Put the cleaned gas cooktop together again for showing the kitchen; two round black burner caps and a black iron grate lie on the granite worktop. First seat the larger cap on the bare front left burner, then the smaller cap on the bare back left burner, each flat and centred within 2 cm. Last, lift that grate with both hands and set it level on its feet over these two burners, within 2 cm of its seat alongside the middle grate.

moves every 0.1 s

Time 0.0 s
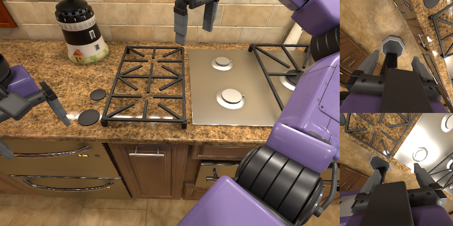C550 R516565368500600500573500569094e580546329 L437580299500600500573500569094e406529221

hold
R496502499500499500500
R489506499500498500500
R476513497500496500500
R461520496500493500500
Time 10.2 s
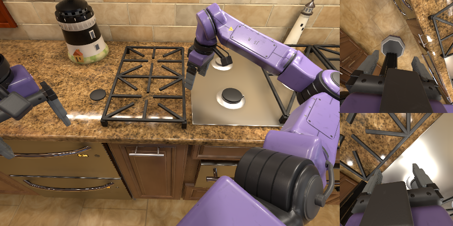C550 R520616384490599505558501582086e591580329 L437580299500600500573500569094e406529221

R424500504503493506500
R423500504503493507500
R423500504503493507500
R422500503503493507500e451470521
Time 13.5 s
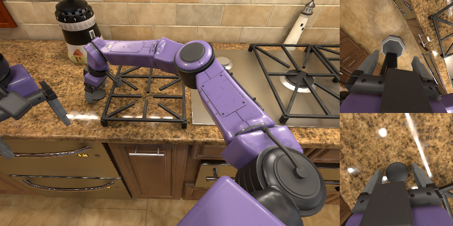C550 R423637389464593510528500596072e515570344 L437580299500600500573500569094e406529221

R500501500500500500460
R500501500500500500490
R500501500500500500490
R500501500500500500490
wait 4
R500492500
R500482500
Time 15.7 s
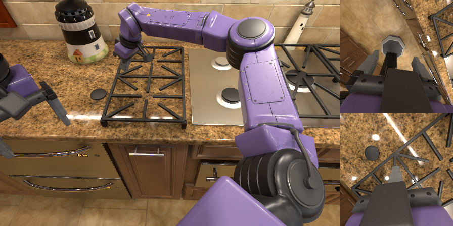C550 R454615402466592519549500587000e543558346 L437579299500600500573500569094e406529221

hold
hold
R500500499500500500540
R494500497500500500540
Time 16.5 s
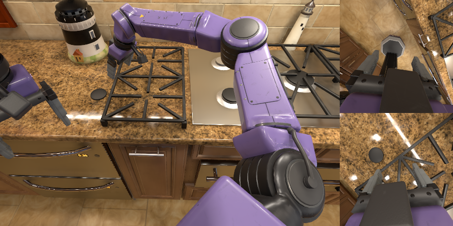C550 R448616399467593518547500588086e538558346 L437580299500600500573500569094e406529221

R444502478500489500500
R443510477500487500500
R447521479500486500500
R460534484500489500500
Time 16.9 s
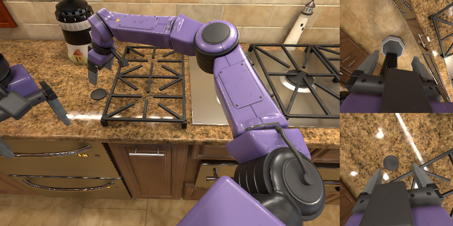C550 R433617393465593514537500593086e523560345 L437580299500600500573500569094e406529221

R475543490500492500500
R488541495
R495533498
R499520499
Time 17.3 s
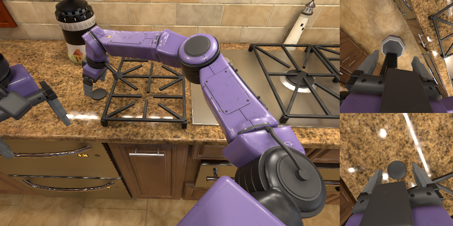C550 R425629390465593510529500596086e517567344 L437580299500600500573500569094e406529221

R500510499
hold
hold
hold
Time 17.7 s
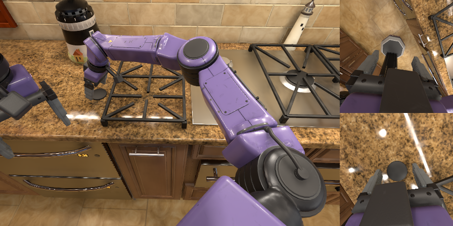C550 R425633390464593511529500596086e517568344 L437580299500600500573500569094e406529221

hold
R499505500
R499509500
R499512499
R499512500
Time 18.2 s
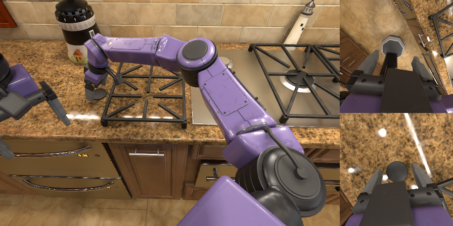C550 R424635390464593511529500596086e516569344 L437580299500600500573500569094e406529221

R499509500
hold
hold
R500501500500500500460
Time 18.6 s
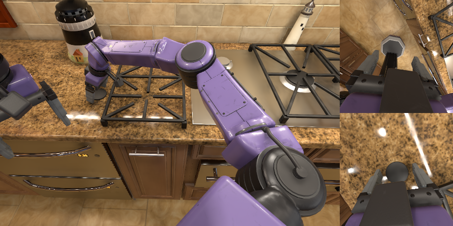C550 R424637390464593511529500596086e516570344 L437579299500600500573500569094e406529221

R500501500500500500460
R500501500500500500460
R500501500500500500490
R500501500500500500490
R500501500500500500490
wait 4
R500493500
R500482500
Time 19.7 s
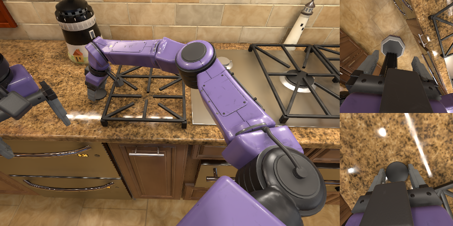C550 R424637390464593511529500596065e516570344 L437580299500600500573500569094e406529221

R501464500500501500500
R505450501500502500500
R518444506500505500500
R534450512500508500500
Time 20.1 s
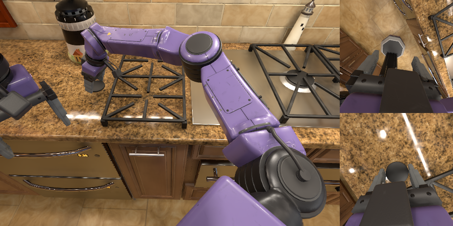C550 R426624390464593512531500595065e519564344 L437580299500600500573500569094e406529221

R550465520500511500500
R561481524500512500500
R567492526500513500500
R570497527499513500500
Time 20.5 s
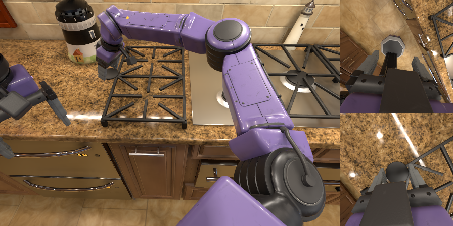C550 R440616396466593516541500591065e534558346 L437580299500600500573500569094e406529221

R571499527499513500500
R571500527499513500500
R571500526500513500500
R571501527500514500500
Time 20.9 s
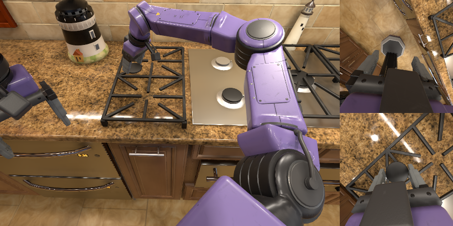C550 R462615405468593520553500585065e550559346 L437580299500600500573500569094e406529221

R571500527500513500500
R571500527500513499500
R571500527500513499500
R571500526500513499500
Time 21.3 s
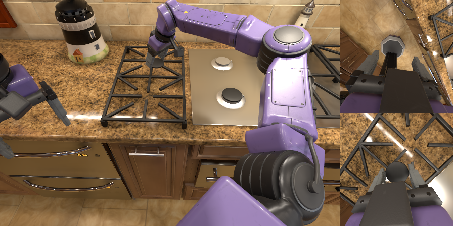C550 R487615415471593525566500575065e564561343 L437580299500600500573500569094e406529221

R571500527500514500500
R572500526500514500500
R571500527500514500500
R571500527500513499500
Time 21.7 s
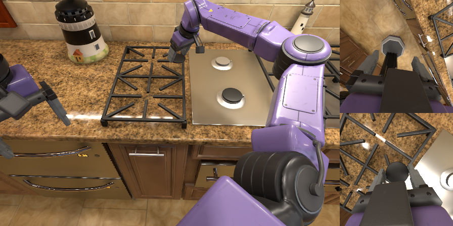C550 R509615423475592529576500565065e573565340 L437580299500600500573500569094e406529221

R571500527500513499500
R571500527500513500500
R571500526500513500500
R571500526500513500500
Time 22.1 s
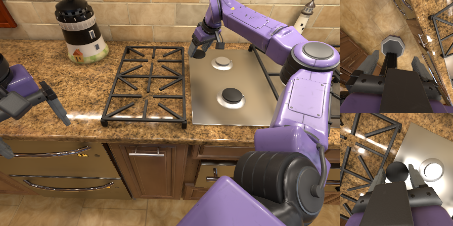C550 R531616432479593532585501553065e578567338 L437580299500600500573500569094e406529221

R571501526500513499500
R569504526500513499500
R561517523500512499500
R550529519500511499500
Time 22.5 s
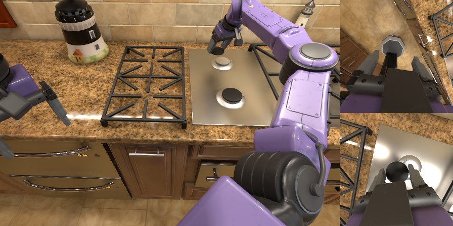C550 R553617440484593534591501541065e577568339 L437580299500600500573500569094e406529221

R534536512
R519535507501504500500
R508528503501502500500
R503520501
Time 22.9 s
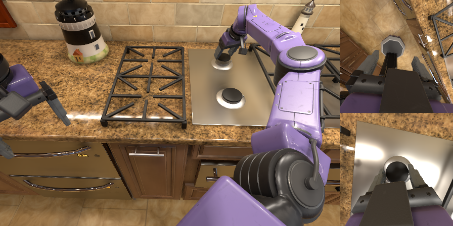C550 R561627443486593535593500536065e574571340 L437580299500600500573500569094e406529221

R500511500
hold
hold
hold
hold
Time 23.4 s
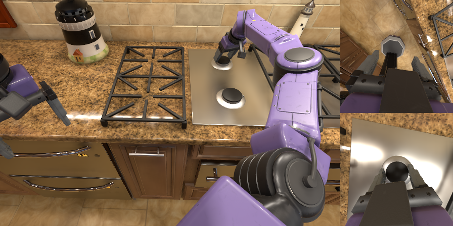C550 R561631443487593535594500535065e574572341 L437580299500600500573500569094e406529221

hold
R500501499500500500521
hold
hold
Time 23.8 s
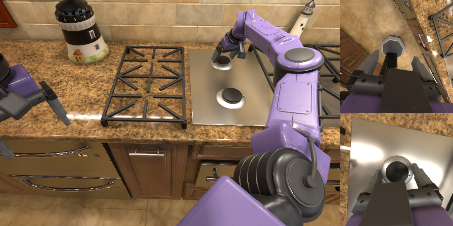C550 R562631443487593535594500535086e574572341 L437580299500600500573500569094e406529221

hold
R500499500
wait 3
R500496500 L499505504503500503460
R500491500 L497511509507500506460
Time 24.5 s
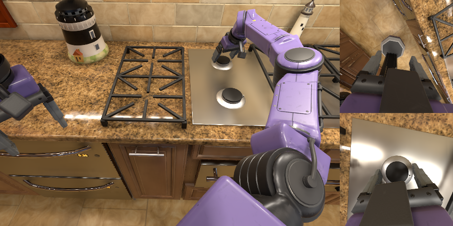C550 R562631443487593535594500535086e574572341 L437580300499600501573500569064e406529221

R499483500500499499500 L495519516511500510469
R498476499500497498460 L493525522515501514500
R493472498500494496460 L492529525517503515500
R488472497500490494460 L491530526518505516500
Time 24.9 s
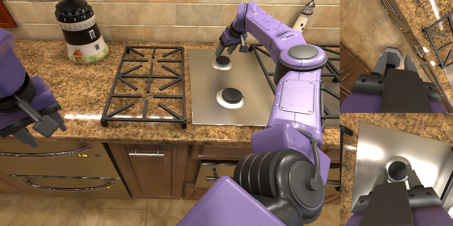C550 R560624443487593535592498539046e574570340 L434588307485597516574500568049e406530222

R481477495500488493479 L490530526518508515500
R475482494500486493500 L491529526518510515500
R471488493500486492500 L492528525518513513500
R469492493501486492500 L493527524517515512500
